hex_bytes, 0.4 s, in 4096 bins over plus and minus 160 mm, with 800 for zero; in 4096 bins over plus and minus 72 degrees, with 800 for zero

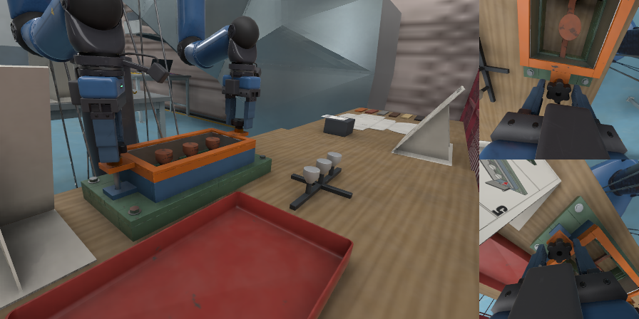R -216 151 415, 0 100 0, -28 0 96, 54. L 7 150 684, 0 100 0, -76 0 65, 54. Base. Camera 279, 2 36 93, 100 -5 0

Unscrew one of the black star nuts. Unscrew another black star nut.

7FF7FE8057FF8008C76C98007F77F77FB805D086C8800800800
